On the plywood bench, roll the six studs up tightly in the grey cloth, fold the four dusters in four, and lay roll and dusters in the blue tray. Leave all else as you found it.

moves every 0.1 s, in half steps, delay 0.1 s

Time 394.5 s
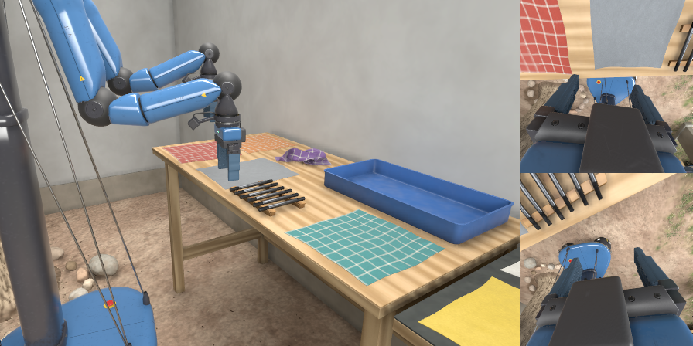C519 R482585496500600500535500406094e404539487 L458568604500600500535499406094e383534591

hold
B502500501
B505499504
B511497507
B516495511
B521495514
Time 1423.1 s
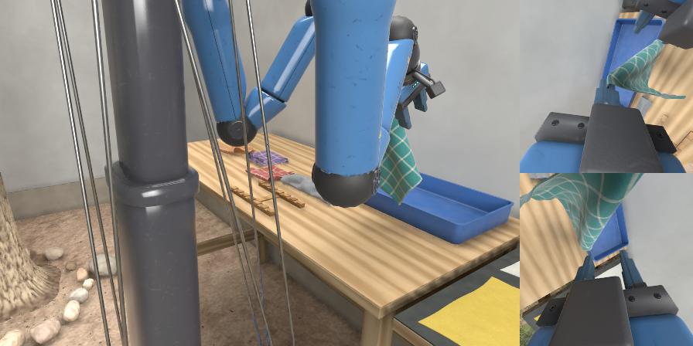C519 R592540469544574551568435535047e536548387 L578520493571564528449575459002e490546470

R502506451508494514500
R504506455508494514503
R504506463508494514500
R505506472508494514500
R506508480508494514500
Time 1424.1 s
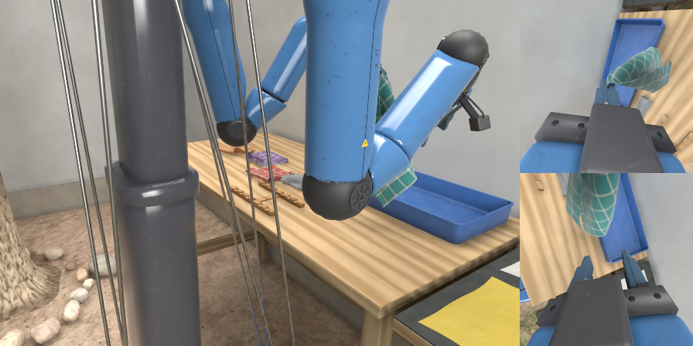C519 R596546453515572568580450535053e531548377 L578520493571564528449575459002e490546470

R509532490511492519500
R509534490511492519500
R507534490511492521500
R507534490511490521500
R507534490511490519500
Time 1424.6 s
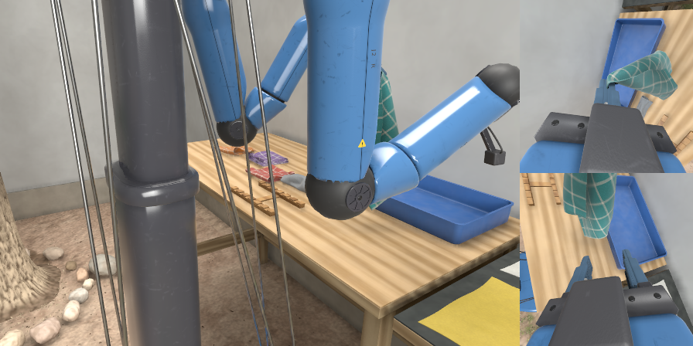C519 R598555450496565576585463537056e532548378 L578519493571564528449575459002e490546470

R506534493510492518503
R507534495510494518500
R505532496509494516504
R505528496508494514500
R503526497508494514500
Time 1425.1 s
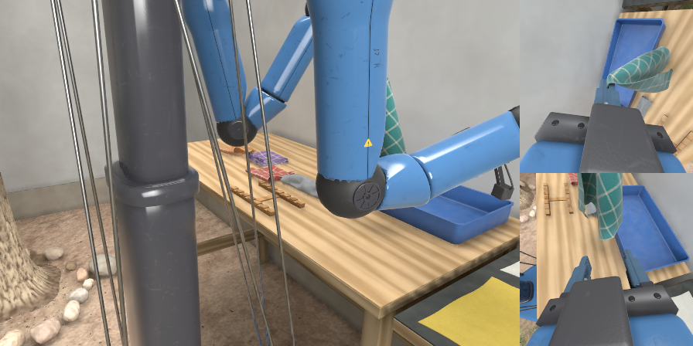C519 R600565448480556581588473540060e536548379 L578519493571564528449575459002e490546470

R501522497506494513500
R501516497504496509500
R502508499
hold
R498500501
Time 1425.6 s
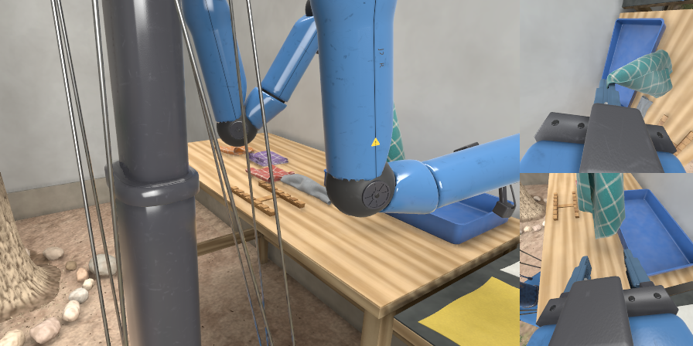C519 R600569448473550582588479542060e539548380 L578520493571564528449575459002e490546470

hold
hold
hold
hold
hold
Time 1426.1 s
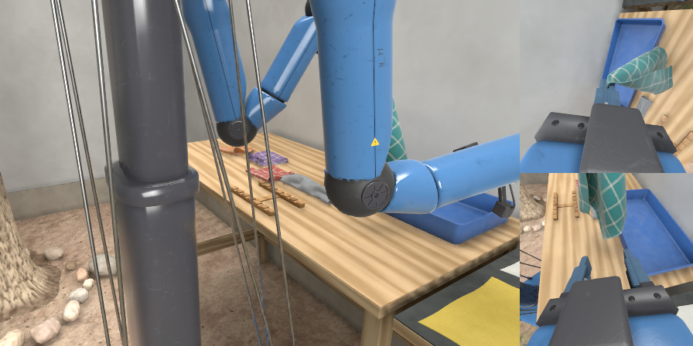C519 R600569448473550582588479542060e539548380 L578520493571564528449575459002e490546470

hold
hold
hold
hold
hold
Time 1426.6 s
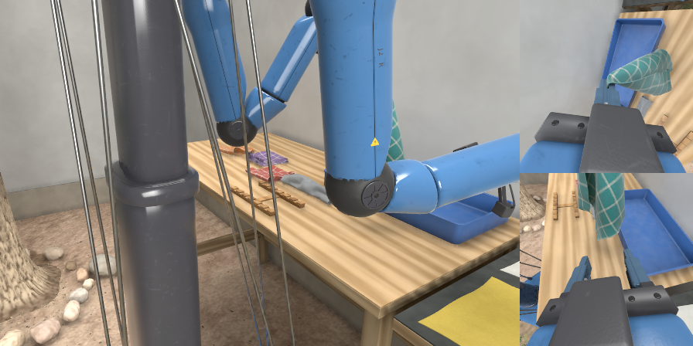C519 R600569448473550582588479542060e539548380 L578520493571564528449575459002e490546470

hold
hold
hold
hold
hold
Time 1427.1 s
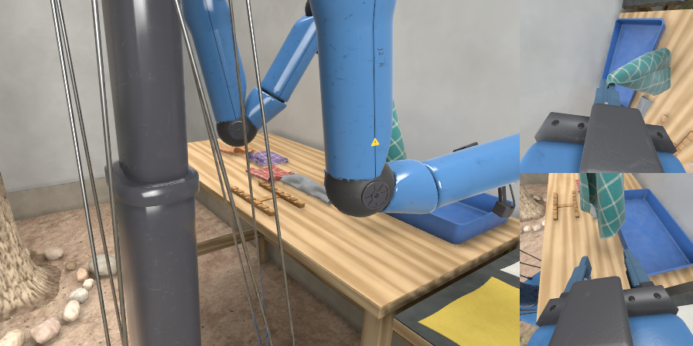C519 R600569448473550582588479542060e539548380 L578520493571564528449575459002e490546470

hold
hold
hold
hold
hold
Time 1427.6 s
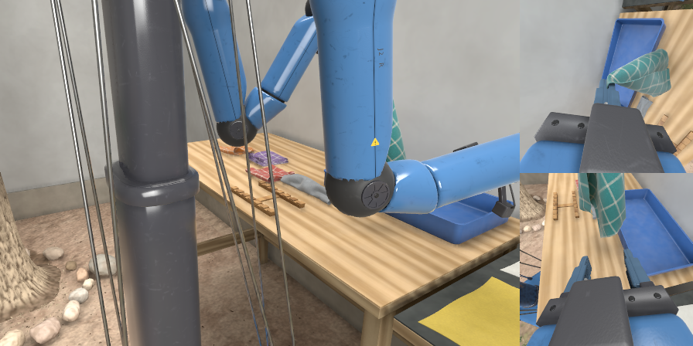C519 R600569448473550582588479542060e539548380 L578520493571564528449575459002e490546470

hold
hold
hold
hold
hold
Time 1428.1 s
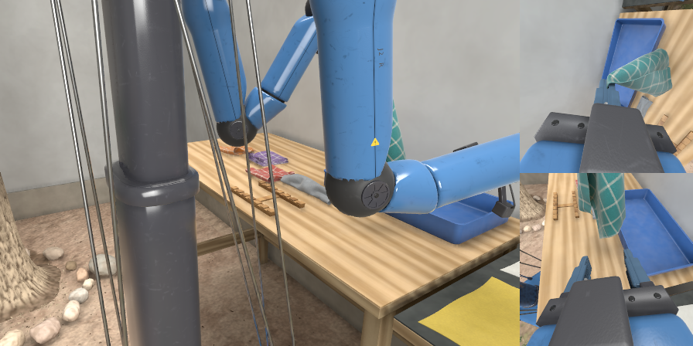C519 R600569448473550582588479542060e539548380 L578520493571564528449575459002e490546470

hold
hold
hold
hold
hold
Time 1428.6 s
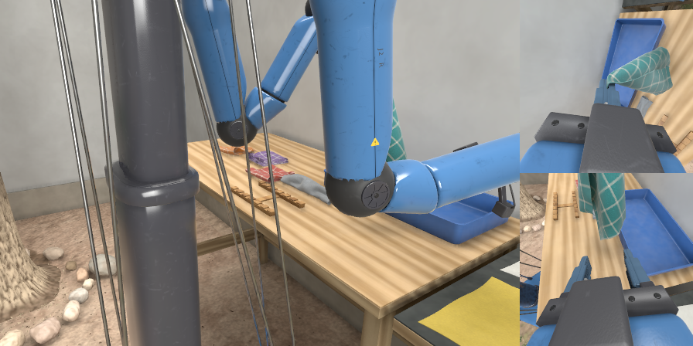C519 R600569448473550582588479542060e539548380 L578520493571564528449575459002e490546470

hold
hold
hold
hold
hold
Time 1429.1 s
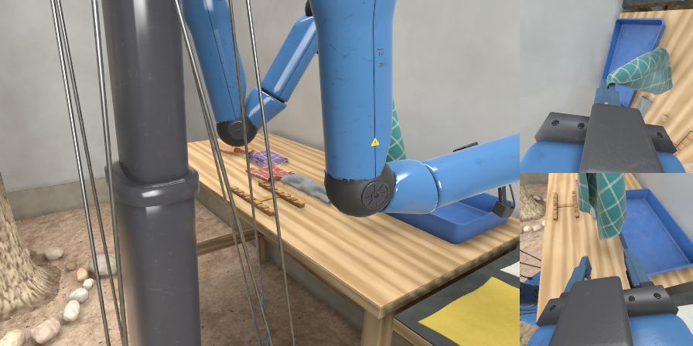C519 R600569448473550582588479542060e539548380 L578520493571564528449575459002e490546470

hold
hold
hold
hold
hold
hold
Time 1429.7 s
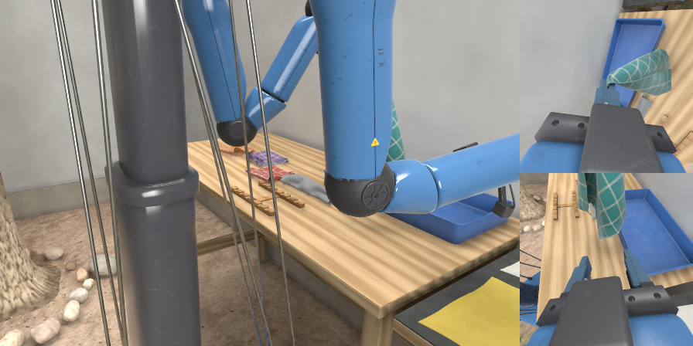C519 R600569448473550582588479542060e539548380 L578520493571564528449575459002e490546470

hold
hold
hold
hold
hold
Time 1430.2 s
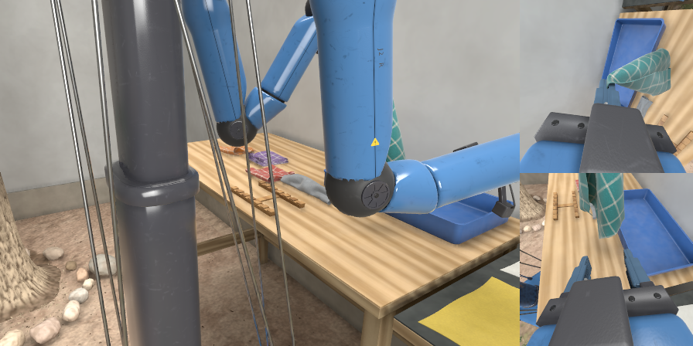C519 R600569448473550582588479542060e539548380 L578520493571564528449575459002e490546470

hold
hold
hold
hold
hold
hold
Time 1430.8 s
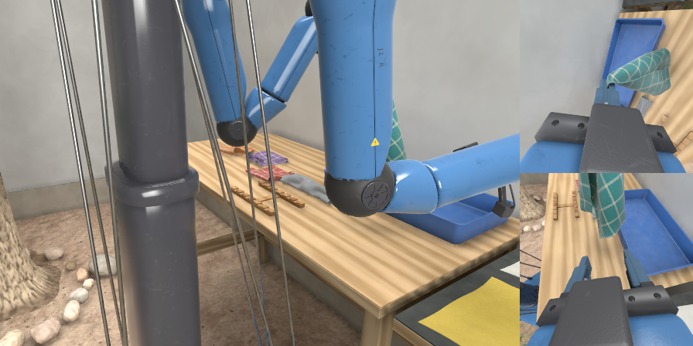C519 R600569448473550582588479542060e539548380 L578520493571564528449575459002e490546470

hold
hold
hold
hold
hold
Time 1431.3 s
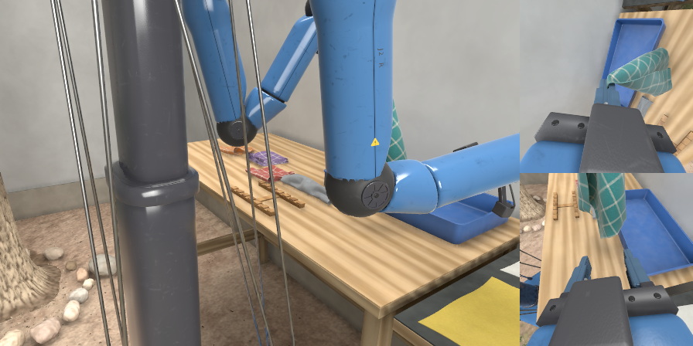C519 R600569448473550582588479542060e539548380 L578520493571564528449575459002e490546470

hold
hold
hold
hold
hold
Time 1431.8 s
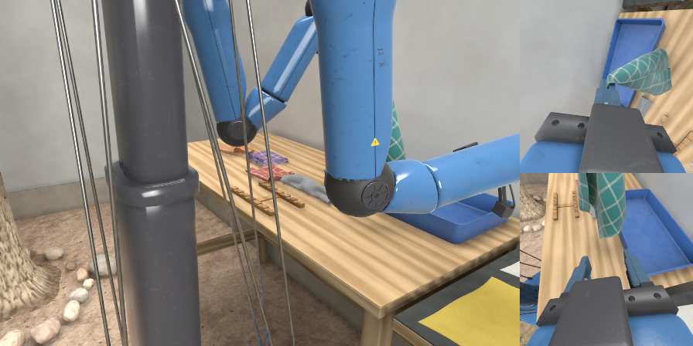C519 R600569448473550582588479542060e539548380 L578520493571564528449575459002e490546470

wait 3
R497500503501498502500
R495500509502494504496
R491500515501492506500
R489500516501492506493
R488500518501490508500
R487500521502490510496
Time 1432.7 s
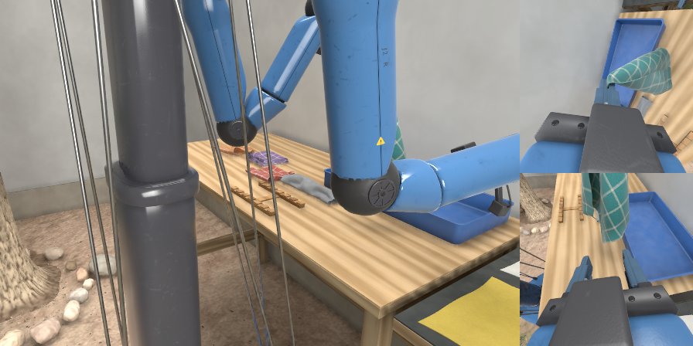C519 R598570451467548581587482547053e542548381 L578520493571564528449575459002e490546470

R486500523502490510500
R484500524504488509496
R481500526505486511500
R482500528503486512496
R482500528503488512500
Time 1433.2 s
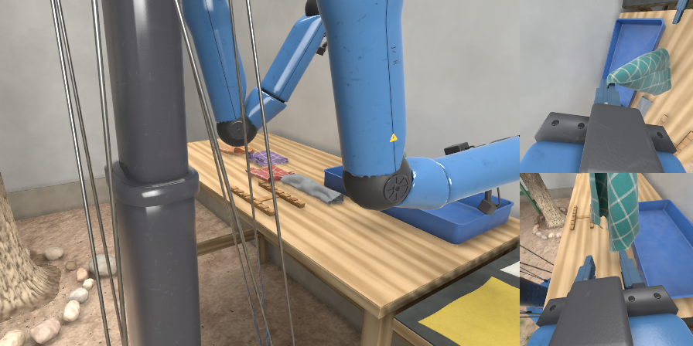C519 R594570457453542578582489556045e547547383 L578519493571564528449575459002e490546470

R483500527506488513496
R483502527506486513500
R482500528506486513496
R481500526506488513500
R484500524507490510497
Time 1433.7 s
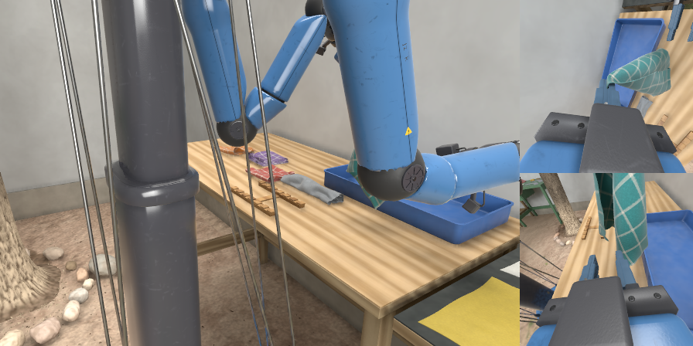C519 R589570465439532572575496566033e553545388 L578519493571564528449575459002e490546470

R486500523507492510500
R485500522505492511500
R486500519504492509500
R490500517505492507496
R491500515505494507500
